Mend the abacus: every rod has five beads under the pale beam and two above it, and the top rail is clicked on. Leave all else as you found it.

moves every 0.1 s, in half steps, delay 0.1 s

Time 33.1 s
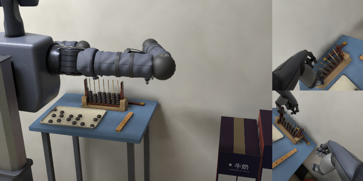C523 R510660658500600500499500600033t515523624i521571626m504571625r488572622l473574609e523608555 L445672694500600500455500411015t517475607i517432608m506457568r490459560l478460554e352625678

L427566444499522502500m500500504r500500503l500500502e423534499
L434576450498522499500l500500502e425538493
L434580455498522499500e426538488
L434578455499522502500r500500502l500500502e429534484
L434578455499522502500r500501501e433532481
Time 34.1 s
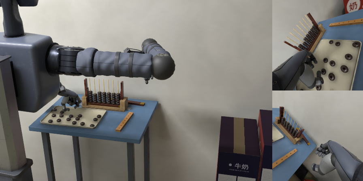C523 R510659658500600500499500600033t515523624i521571626m504571625r488572622l473574609e523608555 L411707669500600500425500433016t517475607i517432608m506456574r490460566l478461559e316640673

L500500500
hold
hold
hold
L500526500
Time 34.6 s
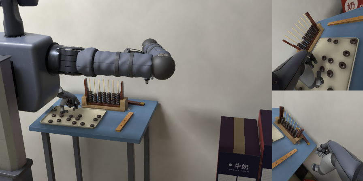C523 R510660658500600500499500600033t515523624i521571626m504571625r488572622l473574609e523607555 L410708668500600500425500434016t517475607i517432608m506456574r490460566l478461559e315641672

L500550500
L500548500
L500530500
L501514498
L499506497
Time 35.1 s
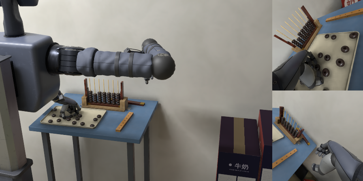C523 R510659658500600500499500600033t515523624i521571626m504571625r488572622l473574609e523607555 L410717669500600500425500434015t517474607i518432607m506456574r490460566l478461559e316645670

Lt500496500i500504501
Lt500495500
hold
Lt500497500i500505500
Lt500501499i500502499
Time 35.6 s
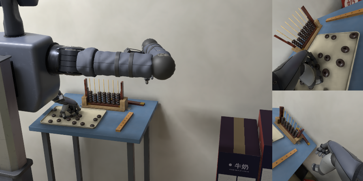C523 R510660658500600500499500600033t515523624i521571626m504571625r488572622l473574609e523607555 L410717669500600500425500434011t517471607i517435607m506456574r490460566l478461559e316645670

Lt501498498i501504498m500500498r500500498l501500499
Lt501495497i501506497m500500497r500500497l501500497
Lt501494498m500500497
L498498499t500494498i501507498m500500497r500500497
L500474500m500500497r500500497l501499498
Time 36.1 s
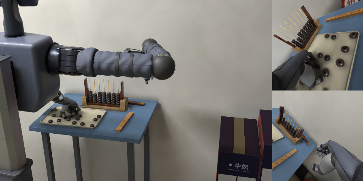C523 R510660658500600500499500600033t515523624i521571626m504571625r488572622l473574609e523608555 L410717669500600500425500434009t518470605i518436606m506456571r490460563l479461557e316646670

L505444506t500494498m500500497l501499498e500468519
L518424522500494500500i501507498m500500497r500500497l500499498e515458526
L532420539500488500500m500500497r500500497l500500498e530460526
L544422547500482500500e540464525
L545424552500478500500m500500497r500499497l500499498e550466522
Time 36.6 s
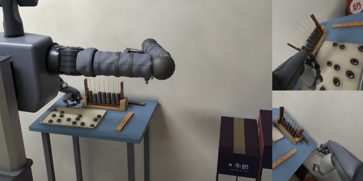C523 R510659658500600500499500600033t515523624i521571626m504571625r488572622l473574609e523608555 L415701674500600500429500429008t517470606i518436607m507456566r490460559l479460554e318638674

L545424552500478500500
L545424552500478500500
L544424553500478500500m500499498r499499499l500499499
L546426554500478500500
L548438561500478500500e558462509
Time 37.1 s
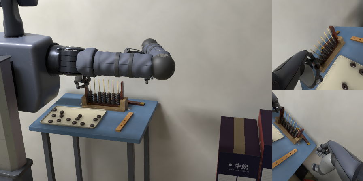C523 R510659658500600500499500600033t515523624i521571626m504571625r488572622l473574609e523608555 L427680689500600500445500416009t517469606i518436607m507456563r490459557l478458552e331629679

L549452565502478501500i501508497r500498499
L542470561502482501500
L531488547500486500500
L516498528
hold
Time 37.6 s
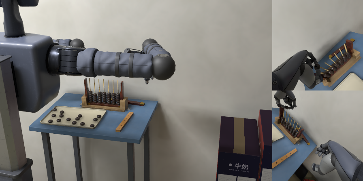C523 R510660658500600500499500600033t515523624i521571626m504571625r488572622l473574609e523608555 L438671704500600499460499408009t517470606i518437608m507455563r490457556l478458551e346623680

hold
hold
R492512498500514500500 L498514499
R485524495500530500500 L497528501
R480528496502536501500 L497532501
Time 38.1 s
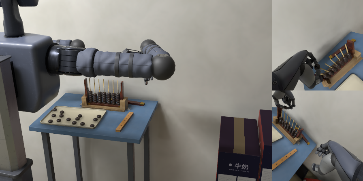C523 R509661658500600500507500600033t515523624i521571626m504571625r488572622l473574609e523608555 L438673704500600500460500408009t517470606i518437608m507455563r490457556l478458551e347623680

R480528498502536501500 L497528501t500496498i501506497
R480528496502536501500 L498526499t500499499i500502499
R482528497502536501500 L500524500t500501500i500499500
R480528496502536501500 L500516500t500503500i500498500e498502499
R480528496502536501500 L500500500t500504501i500497500
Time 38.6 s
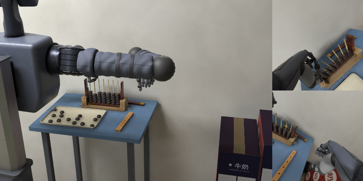C523 R504669657500600502539499592033t515523624i521571626m504571625r488572622l473574609e523610558 L438680704500600500460500408010t518470606i517435608m507455563r490457556l478458551e347628679

R480528496502536501500 L500470500
R480528496502536501500 L498448493t500502500
R480526496502536501500e498518539 L487452467500512500500m500501505r500501502l500500502
R482526497502536501500e497516543 L475478438500524500500m500502507r500502506l501502505
R480526496500536500500 L469514425500530500500m500501509r500502504l500501503
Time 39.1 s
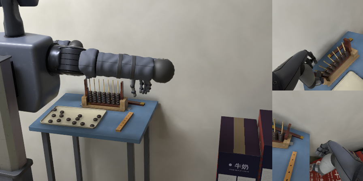C523 R499677656500600504568497574033t515523624i521571626m504571625r488572622l473574609e523615566 L436672699500600500454500411015t518474606i517432608m507456565r490458557l478458552e345624680

R478528495500536500500 L466542427500532500500m500500506r500503504l501502505e453520498
R480530498500536500500 L469564438500534500500m500499504r500502503l500501504e456526495
R482528497502536501500 L474574448498536499500m500500503r500501503
R482528497502536501500 L475580451498536499500r500500502
R482528497502536501500 L475580451500534500500r500500502l501500501
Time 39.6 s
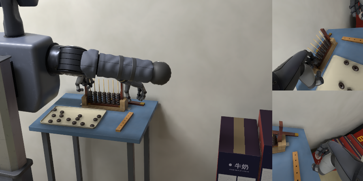C523 R494684655501600505588497547033t515523624i521571626m504571625r488572622l473574609e521622578 L429686682500600500429500429015t518474606i517432608m507456574r490461563l478461559e332629679

R480528496500536500500 L475580452500534500500r500500502
R480528496500536500500 L476576455500534500500e473524487
R480528496502534501500 L480564462500528500500r500499501e480518490
R480528496502534501500e481522540 L484548470500520500500e486514491
R480528496499536502500e482514545 L491526482498512499500e493508496
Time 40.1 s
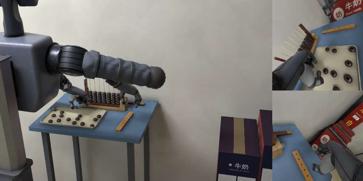C523 R489692654502600506599497515033t515523624i521571626m504571625r488572622l473574609e517631588 L423706670500600501412500453015t518474606i517432608m507457574r490460566l479461559e324638675

R482528497499536502500e481510542 L497508495
R482528497502536501500e482508538
R480528496502536501500e480510538
R480528496502534501500e480508538
R482524499502532501500e481506534
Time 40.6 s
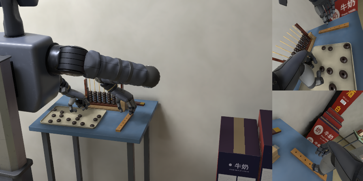C523 R483700653503600506598498481033t515523624i521571626m504571625r488572622l473574609e512634599 L422708669500600500410500456015t518474606i517432608m507457574r490460566l479461559e323639675

R490514499500520500500e490502518
hold
hold
R501500498500500500500
R500500500
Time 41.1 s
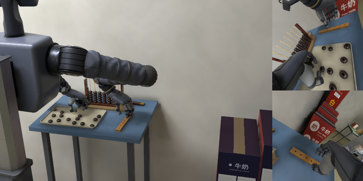C523 R482702653504600506595498469033t515523624i521571626m504571625r488572622l473574609e509635604 L422708669500600500410500456015t518474606i517432608m507457574r490460566l479461559e323639675

hold
hold
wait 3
R500512500e501494504
R499526502e496494511
R499528502e496492513
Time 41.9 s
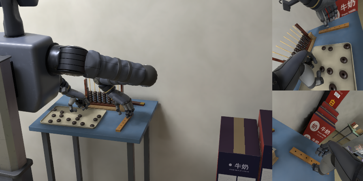C523 R482703653504600506595498469033t515523624i521571626m504571625r488572622l473574609e509634604 L422708669500600500410500456015t518474606i517432608m507457574r490460566l479461559e323639675

R499524502e496494511
R499526502e495498511
R500530500i500499500m500501500r500498500l500498500e493504508
R500528500t501505499i500497499m500499500e494506505
R500522500t500502500i500498500
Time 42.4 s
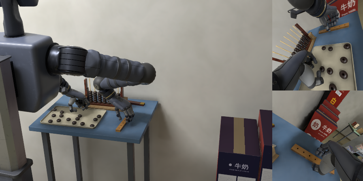C523 R482712653504600506595498469033t515523624i521571626m504571625r488571622l473573609e507634608 L422708669500600500410500456015t518474606i517432608m507457574r490460566l479461559e323638675

R500512500t501504499i500497499m500499500
Rt501509499i500496500m500498500
Rt502513497i500493498m500497499r500495500l500495500
hold
R501490498t501509498i500495499m500496500r500494500l500494500
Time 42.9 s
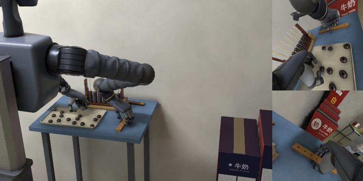C523 R482713654504600506595498469023t515530623i521566625m504570624r488569622l473571609e507634608 L422708669500600500410500456015t518474606i517432608m507457574r490460566l479461559e323639675

R501454498i500494499r500498499
R500418500r500497499e519442506
R500396500t500509498i499492498m500498500l500498500e521410515
R497390503500500500500m500498500r500499500e516398517
R493388508t500510497e507398517
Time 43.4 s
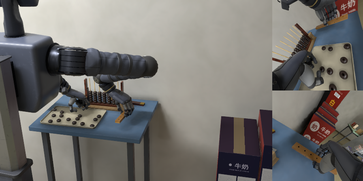C523 R482698653504600506595498470020t516531623i521566625m504566624r487565621l472565609e510623609 L422708669500600500410500456015t518474606i517432608m507457574r490460566l479461559e323639675

R489402515500494500500t500511497i500492498m500498499r500499500l500499500e495404522
R485426522498484499500e489410522
R483448528498474499500e486434519
R482460530500466500500e491458508
R480468530500462500500
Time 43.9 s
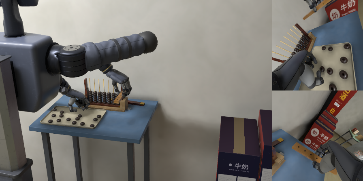C523 R479676658503600507598498480020t516531623i521565625m504566624r487566622l472564609e509599614 L422708669500600500410500456015t518474606i517432608m507457574r490460566l479461559e323639675

R480474530500462500500
R480478531500464500500
R479478535500464500500
R479478535500462500500
R479480535500462500500
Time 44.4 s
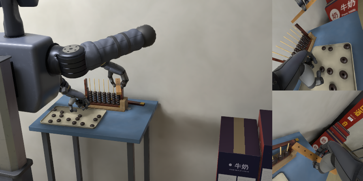C523 R473668667501600507599498515020t516531623i521565625m504566624r487566622l472564609e508594615 L422708669500600500410500456015t518474606i517432608m507457574r490460566l479461559e323639675

R479480533500462500500
R479482533502464501500
R477482535502464501500
R476484537499462502500
R478486537500462500500
